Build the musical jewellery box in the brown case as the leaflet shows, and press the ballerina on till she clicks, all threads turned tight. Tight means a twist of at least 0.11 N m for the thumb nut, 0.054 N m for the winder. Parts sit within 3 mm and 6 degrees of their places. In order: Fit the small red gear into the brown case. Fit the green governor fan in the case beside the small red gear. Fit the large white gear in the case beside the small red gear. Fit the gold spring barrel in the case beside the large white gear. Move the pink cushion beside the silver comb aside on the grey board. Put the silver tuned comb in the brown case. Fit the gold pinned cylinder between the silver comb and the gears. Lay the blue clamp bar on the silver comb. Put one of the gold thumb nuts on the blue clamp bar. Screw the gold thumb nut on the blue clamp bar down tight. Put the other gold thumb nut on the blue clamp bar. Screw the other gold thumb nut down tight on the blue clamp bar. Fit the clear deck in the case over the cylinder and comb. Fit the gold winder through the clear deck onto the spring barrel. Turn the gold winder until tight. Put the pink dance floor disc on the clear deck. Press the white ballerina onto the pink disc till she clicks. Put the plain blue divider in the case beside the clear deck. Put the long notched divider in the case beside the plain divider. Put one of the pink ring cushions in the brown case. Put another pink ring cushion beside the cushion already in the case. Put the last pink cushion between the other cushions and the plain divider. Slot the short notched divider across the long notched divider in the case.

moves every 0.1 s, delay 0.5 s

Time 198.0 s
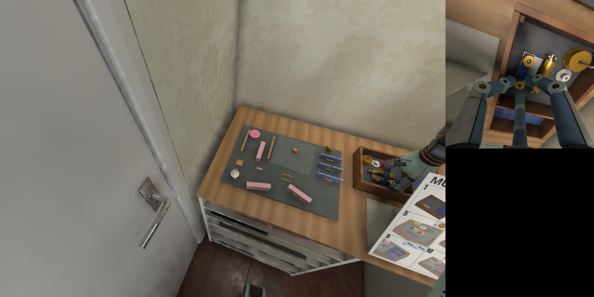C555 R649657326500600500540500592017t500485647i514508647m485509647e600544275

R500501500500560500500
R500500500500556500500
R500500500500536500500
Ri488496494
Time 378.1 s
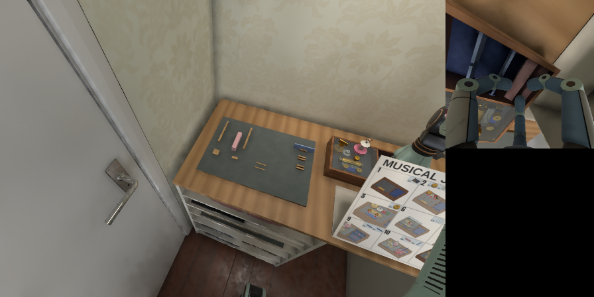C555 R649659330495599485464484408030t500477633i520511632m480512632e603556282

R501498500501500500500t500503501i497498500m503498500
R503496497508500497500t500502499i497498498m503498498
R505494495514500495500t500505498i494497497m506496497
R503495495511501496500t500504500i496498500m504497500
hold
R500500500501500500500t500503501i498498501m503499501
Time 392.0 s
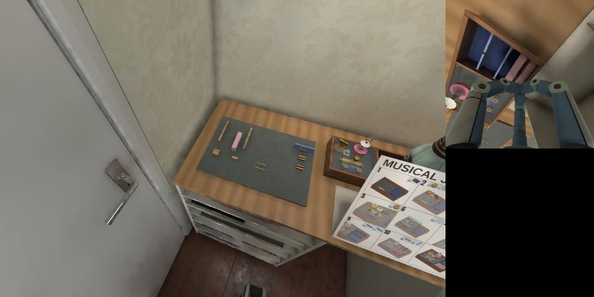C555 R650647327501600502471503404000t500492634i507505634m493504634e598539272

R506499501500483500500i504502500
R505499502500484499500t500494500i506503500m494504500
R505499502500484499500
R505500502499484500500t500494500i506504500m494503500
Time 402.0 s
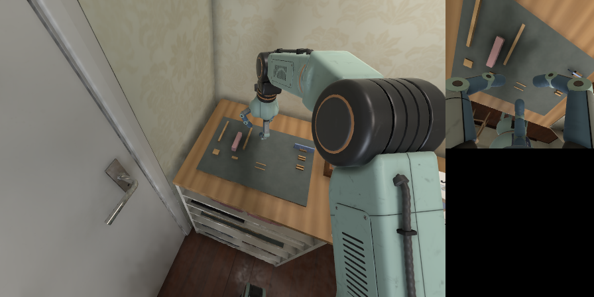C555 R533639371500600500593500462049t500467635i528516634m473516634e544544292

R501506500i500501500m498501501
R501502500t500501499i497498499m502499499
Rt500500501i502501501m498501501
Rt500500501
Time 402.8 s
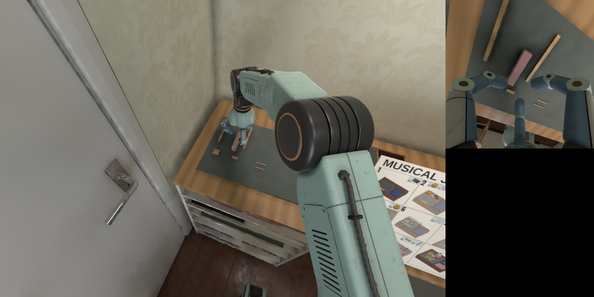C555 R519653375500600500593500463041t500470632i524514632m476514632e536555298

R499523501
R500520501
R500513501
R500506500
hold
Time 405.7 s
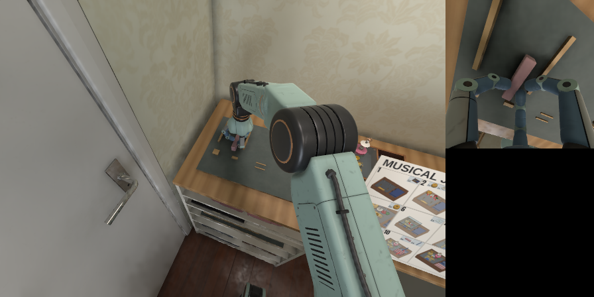C555 R519664375500600500593500463018t500476633i515509633m494506634e536561300

R505471499500498500500
R513461496500496500500t500508495i497498498m504494496
R528460491500491500500
R543467487500486499500
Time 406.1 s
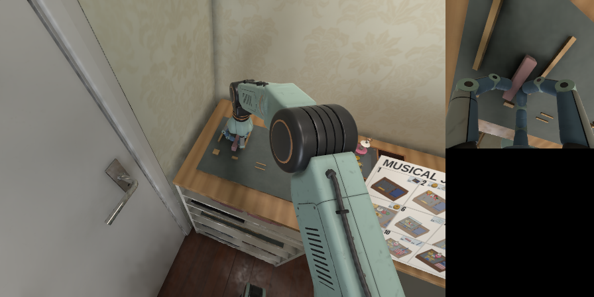C555 R519663375500600500593500463013t500477633i511507630m495507632e536561300

R554480485500482499500t500509496i496497498m506492495
R558491484500481499500
R560498483500480499500
R560500483501480499500
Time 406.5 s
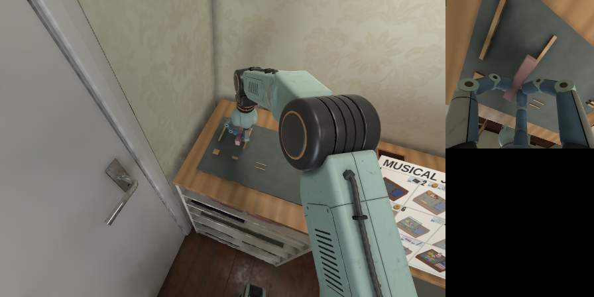C555 R523651374500600501595500468012t500478633i510507630m496507631e538554297

R560500482501480499500
R560499482500481499500
R560499483500481499500
R560500483500480498500
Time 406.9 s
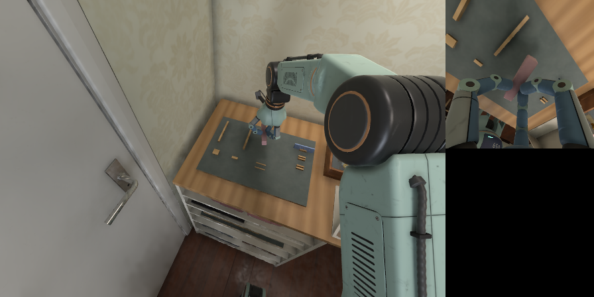C555 R546643367500600501600500494010t500479633i509504629m496508632e549541291

R560500482501480498500
R559500482501480498500
R560500483500480498500
R560500483500480498500
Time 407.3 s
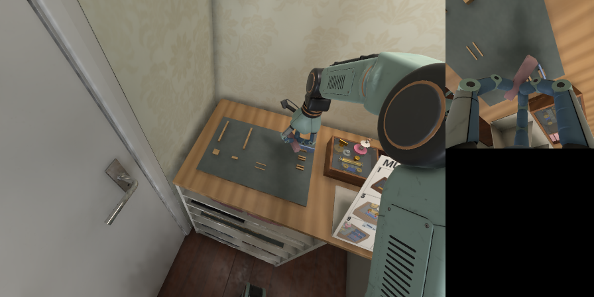C555 R572643359500600503597499523010t500480633i509503629m497508632e561535285

R559501483500481499500
R560501482500480498500
R560500482500480498500
R559500483501481498500
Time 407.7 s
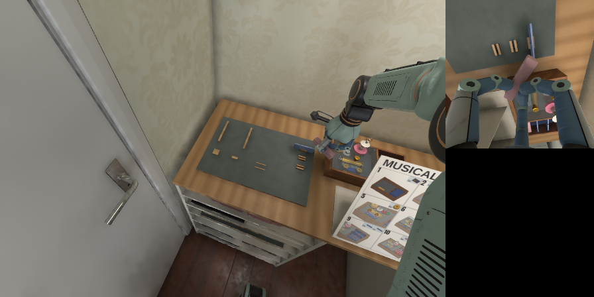C555 R601643351501600504584496554010t500480633i508503629m497508632e575533280

R558502483501481498500
R553503484500482498500
R544506487500485498500
R533509490500489498500
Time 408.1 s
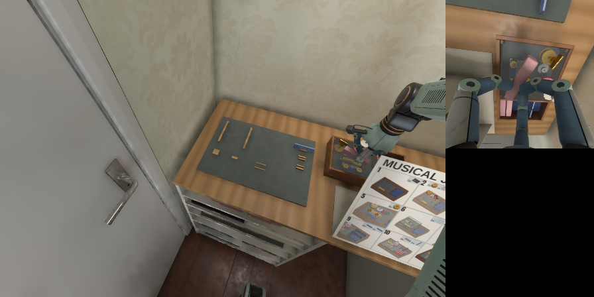C555 R627643343501600505565495576010t500480633i508503629m497508632e586535277

R520510494500494498500
R509509498500497499500
R503505500
hold
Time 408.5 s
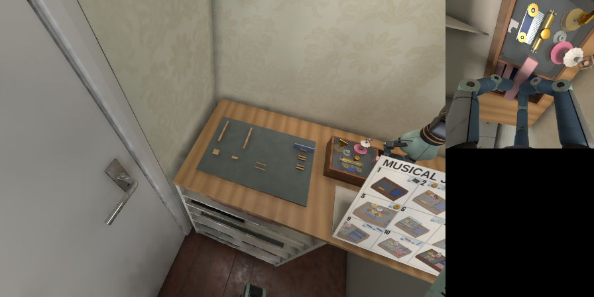C555 R647644337502600506545494589010t500480633i508503629m497508632e595539275

hold
hold
R499503499497501496500
R498505499494503492500
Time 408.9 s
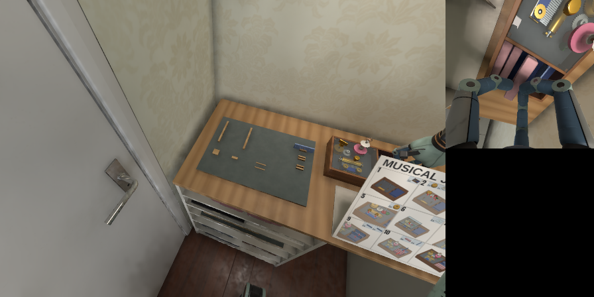C555 R655648335502600507537493593010t500480633i508503629m497508632e601544275

R498507500494503491500
R499507500495502493500
R498506500
R498504500
R499503500500500501500
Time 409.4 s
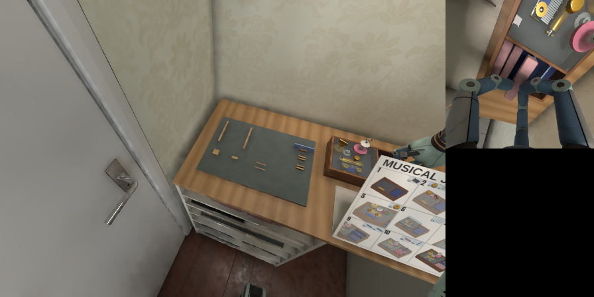C555 R655649334505600505537494593010t500480633i508503629m497508632e600544275

R499502501501500502500
R501502500502499504500
R501502500502499505500
R501502500
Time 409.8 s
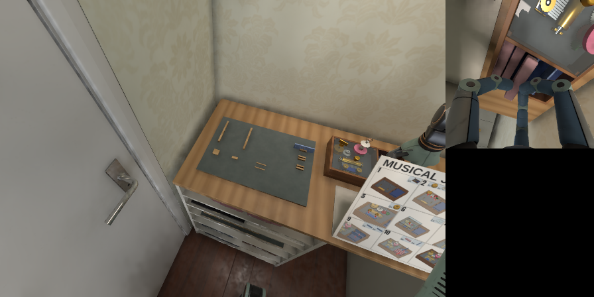C555 R654651334514599498540497592010t500480633i509503629m497508632e598545278

R500501500501500501500
R500500500
hold
hold
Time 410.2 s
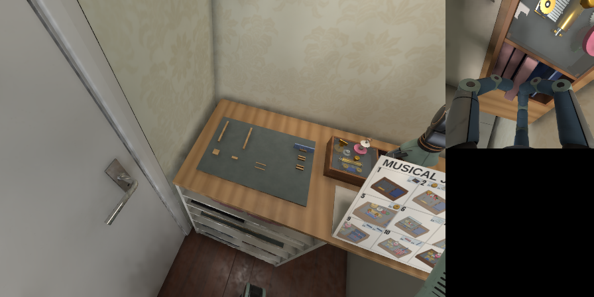C555 R654652334511599499539496592010t500480633i509503629m497508632e599546278

R500502499501500502500
R501505499501501504500
R501508499501501503500
R500510500
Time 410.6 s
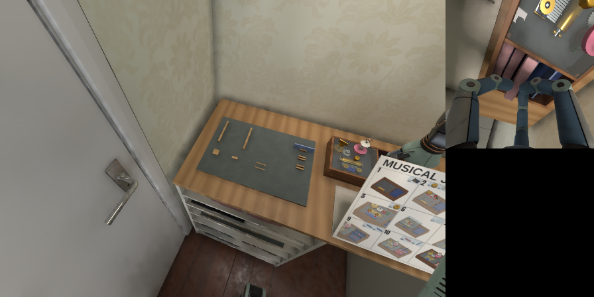C555 R654653334508600501539496592010t500480633i509503629m497508632e600546278

R500509501
R500508501
R500507501
R500505500
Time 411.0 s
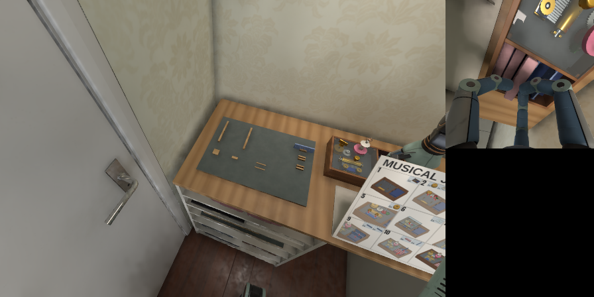C555 R655654334505600502540497592010t500480633i509503629m497508632e601548278

R499503499
R499502498
R499501500
R500501501
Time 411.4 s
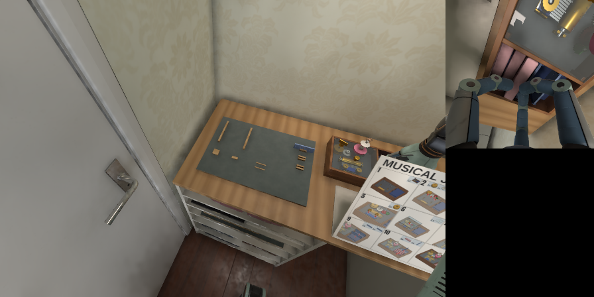C555 R655658334504600502540496592010t500480633i509503629m497509632e602550278

hold
R499502499
R499502499
hold
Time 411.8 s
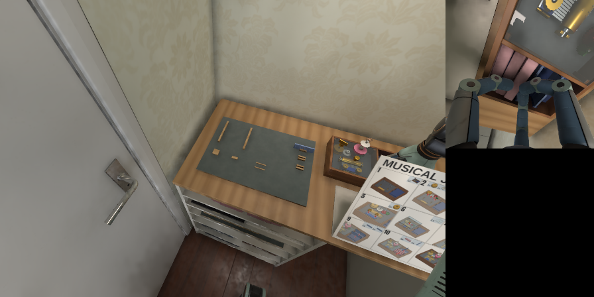C555 R655659334504600502540496592010t500480633i508503629m497509632e602550278

hold
Rt500506496i499501499m505494495
Rt500502498i504504502m497499498
Rt500498499i510508503m487504500
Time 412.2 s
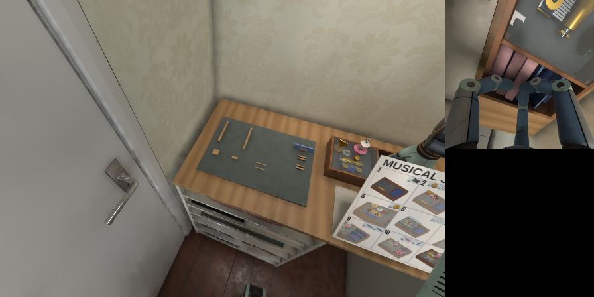C555 R655659334504600502540496592010t500480633i508503629m497509632e602550278

R500501500t500496500i511508504m484505501
Rt500495501i510506503m484505502
Rt500497500i505503501m491500501
Rt500499500m494499501
Rm498498500
hold
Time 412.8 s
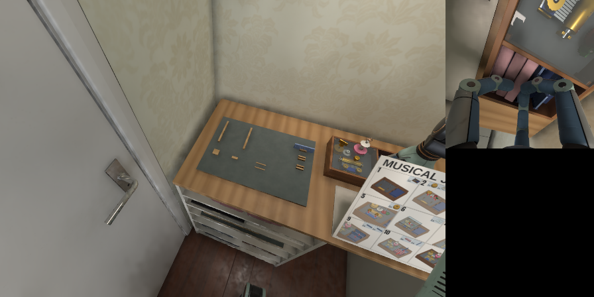C555 R654660334504600502540496592017t500480632i514508631m491511631e602550278

hold
hold
Rm498499501
R500497500t500499501
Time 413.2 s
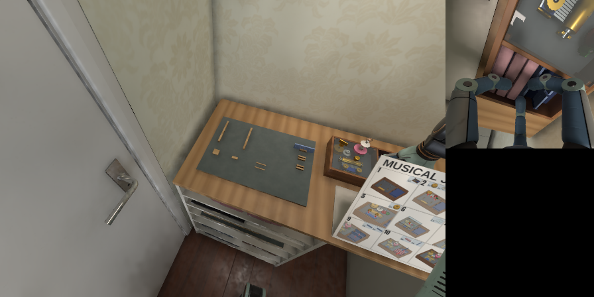C555 R655660334504600502540496592031t500477632i520511632m480513632e602550278

R500492500
R498483501m500500501
R495473503m501501500
R484470508500500501500t500501499i499500500m502500499
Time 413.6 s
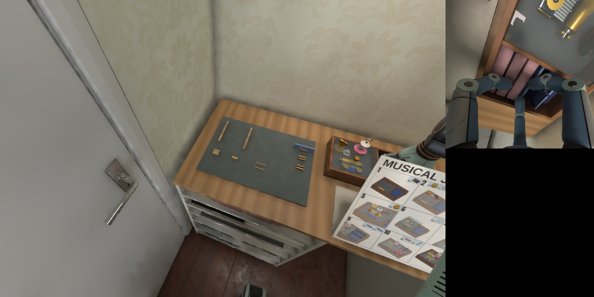C555 R655660334504600502540496592031t500477632i521512632m480512632e602550278

R469475516499499501500m502500499
R456484522499499501500t500502499i498499499m503499498
R450492525t500504498i495497497m506497497
R448497526500499501500t500501500i499499500m501499500
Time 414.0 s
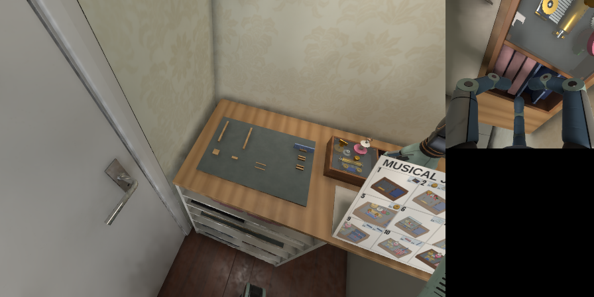C555 R654655334504600502540496592032t500476633i521512632m478511633e601548278

R448499526t500503499i496498498m504498498
R448500526499499502500t500499501i501500501m500500501
R447500526t500502499i496498499m504498499
R448501526t500500501i501500501m499500501
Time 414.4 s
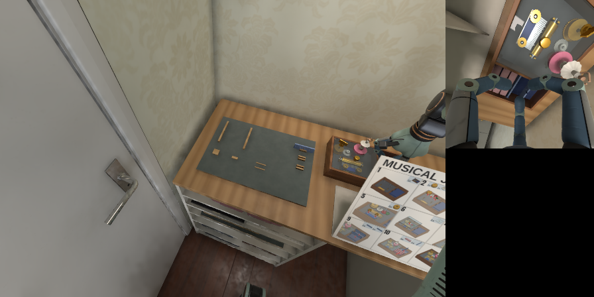C555 R640645341504600502539497592029t500478632i519511632m481511632e594542278

R448501526500499501500t500503499i496498499m503498499
R450503525500499502500t500500501i500500501m500500501
R454507523t500503499i496498499m504498499
R462513519t500500501i500500501m500500501
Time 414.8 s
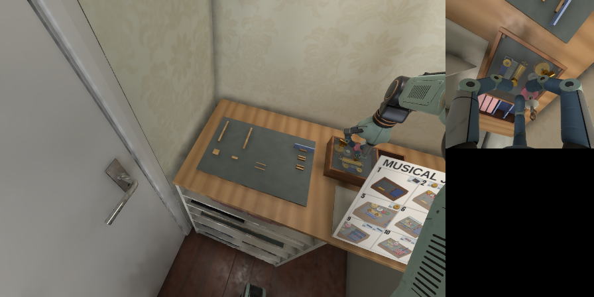C555 R614645354502600500538499593023t500480632i517510631m484509631e581541284

R473517513500499501500t500503499i497498499m503498499
R484517508t500500501i502501502m498501502
R493513504
R498509501
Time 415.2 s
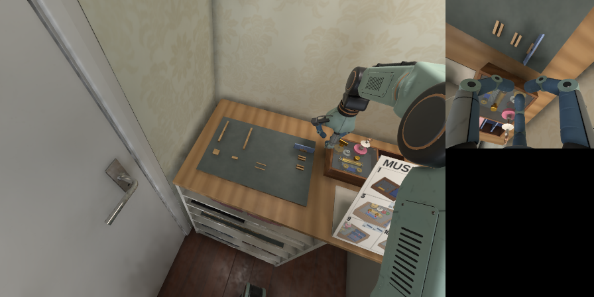C555 R593646365501600500537500593019t500481632i514508631m486508631e572545290

hold
hold
hold
R501506500
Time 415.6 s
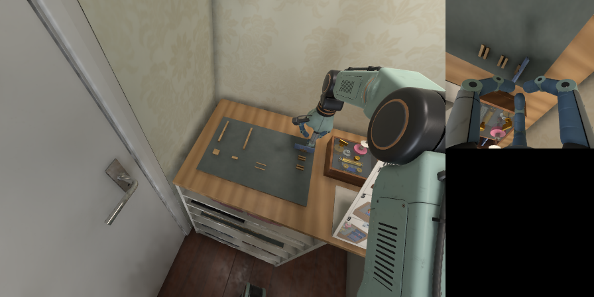C555 R585653369500600500536500593017t500483632i514508632m486508632e569550294

R501514500
R501520500
R501522500
R500519500
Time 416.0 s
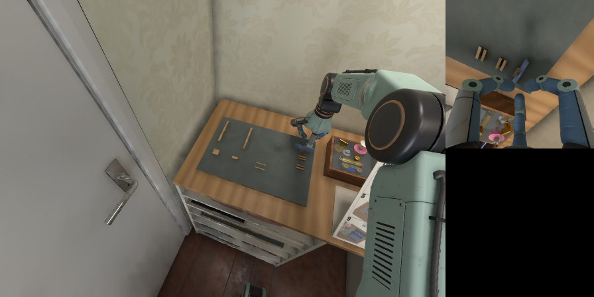C555 R585654369500600500536500593019t500482632i515509633m485508633e569550294

R500513500
R500507500
hold
hold
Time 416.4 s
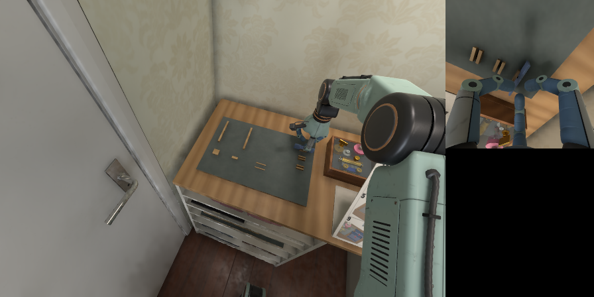C555 R585662369500600500536500593019t500482632i515509633m485508633e569554296

Rt500505500i496498500m504498500
hold
Rt500505500i496498500m505498500
Rt500504500i496497500m505497500
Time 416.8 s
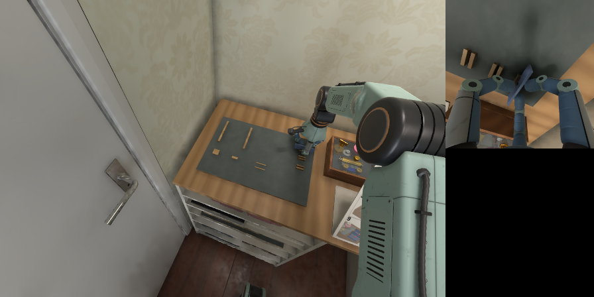C555 R585665369500600500536500593019t500482632i515509633m485508633e570556297

Rt500504500i496497500m504497500
Rt500499500i495497500m502498500
Ri495497499m500500499
Ri494497499
Rt500502499i498499498m502498498
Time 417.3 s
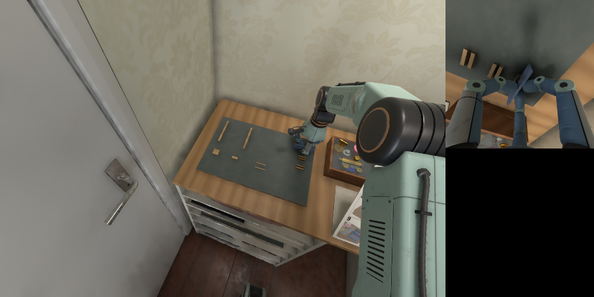C555 R585665369500600500536500593010t500488632i512507633m489507633e570556297

Rt500505498i497497497m505497497
Rt500507496i495496494m508495495
Ri494495494
hold
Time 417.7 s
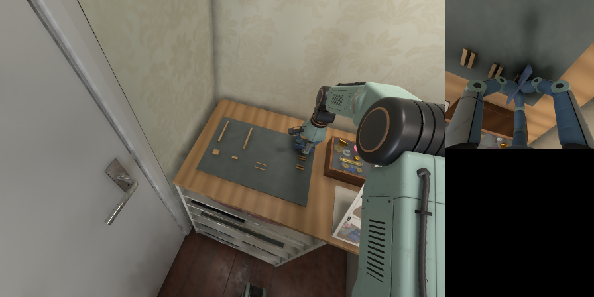C555 R585665369500600500536500593006t500487633i508505634m491505633e570556297

Rt500505497
hold
hold
hold
